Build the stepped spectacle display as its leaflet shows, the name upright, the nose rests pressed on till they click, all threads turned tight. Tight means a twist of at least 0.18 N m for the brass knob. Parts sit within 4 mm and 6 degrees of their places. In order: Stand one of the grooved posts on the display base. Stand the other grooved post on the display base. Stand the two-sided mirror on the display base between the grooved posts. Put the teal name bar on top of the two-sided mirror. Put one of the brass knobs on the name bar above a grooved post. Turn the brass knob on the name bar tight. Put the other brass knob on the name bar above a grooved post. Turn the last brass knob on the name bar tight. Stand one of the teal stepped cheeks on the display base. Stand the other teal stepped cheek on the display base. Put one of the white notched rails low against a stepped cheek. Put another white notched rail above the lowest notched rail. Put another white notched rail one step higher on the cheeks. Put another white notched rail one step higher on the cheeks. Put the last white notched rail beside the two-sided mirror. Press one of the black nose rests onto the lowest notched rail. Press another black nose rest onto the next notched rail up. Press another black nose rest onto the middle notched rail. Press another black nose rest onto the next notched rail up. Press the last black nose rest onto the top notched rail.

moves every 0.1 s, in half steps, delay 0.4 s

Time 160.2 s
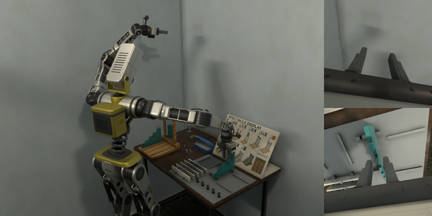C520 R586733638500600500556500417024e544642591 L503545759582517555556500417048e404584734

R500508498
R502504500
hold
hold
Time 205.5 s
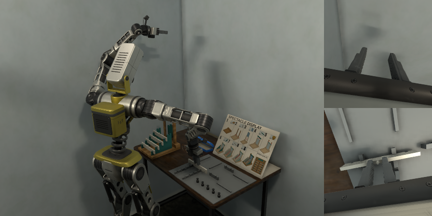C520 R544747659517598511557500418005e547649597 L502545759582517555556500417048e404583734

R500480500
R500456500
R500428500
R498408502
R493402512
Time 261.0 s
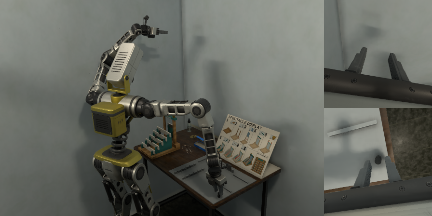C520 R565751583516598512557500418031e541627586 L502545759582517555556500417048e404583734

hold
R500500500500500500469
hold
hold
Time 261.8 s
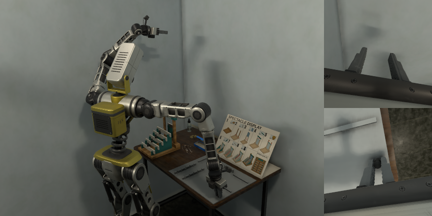C520 R565754583516598511557500418015e541630585 L502545759582517555556500417048e404583734

R498458506
R486446531
R475450556
R477466547
R482486529e465494456
R485498523
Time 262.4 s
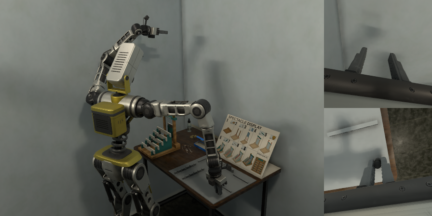C520 R563746586516598511557500418015e540622586 L503545759582517555556500417048e404583734

R487498525
R489496523
R489496523
R489496521
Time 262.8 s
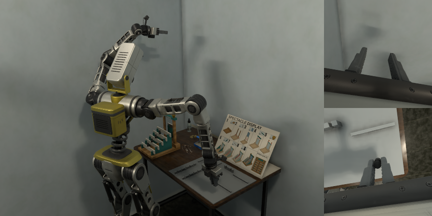C520 R559742594516598512557501418015e533618578 L503545759582517555556500417048e404583734

R491496521
R482492537
R468486566
R461480586
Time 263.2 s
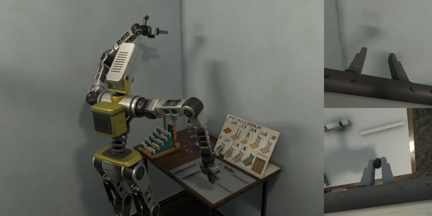C520 R557741599516598511557500418015e530620573 L502545759582517555556500417048e404583734

R457480591
R455480593
R456480595
R455480593
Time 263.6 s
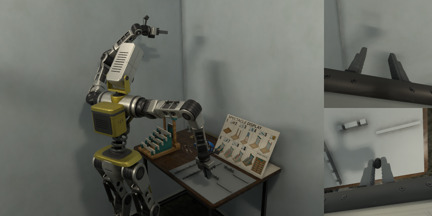C520 R551738612516598511557500418015e528622571 L502545759582517555556500417048e403583734

R455480593
R455480593
R455480593
R455480593
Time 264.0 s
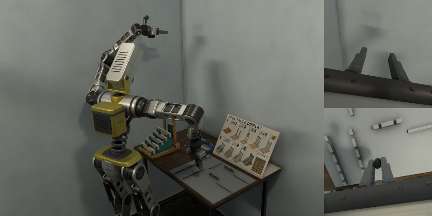C520 R540733635516598511557500418015e533629575 L502545759582517555556500417048e403583734

R455480593
R455480593
R455480593
R455482593
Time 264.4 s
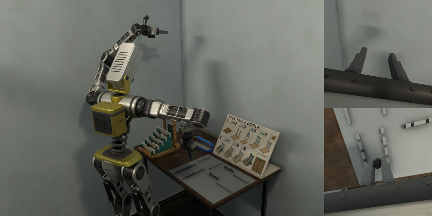C520 R532729654516598511557500418015e543640588 L502545759582517555556500417048e404583734

R455480593e517532611
R455480593e507524616
R455480591e497520614
R455480591
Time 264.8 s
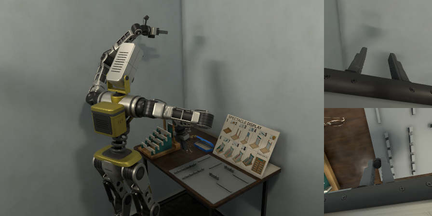C520 R522724674516598511557500418015e550650610 L502545759582517555556500417048e404583734

R455480593
R455480593
R455480593
R457480593e461496592
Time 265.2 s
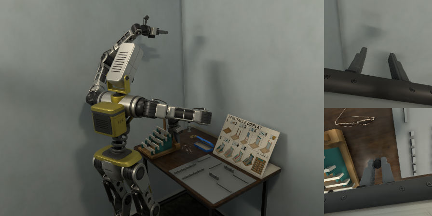C520 R511719698516598511557500418015e550655635 L502545759582517555556500417048e404583734

R457478591
R455478591
R455480593
R461490582
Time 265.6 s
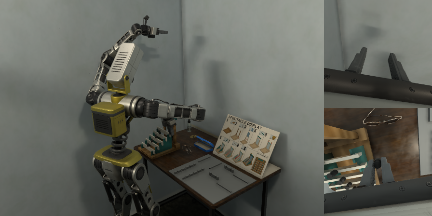C520 R501715718516598511557500418015e543657657 L502545759582517555556500417048e404583734

R472510562
R482520539
R493514516
hold
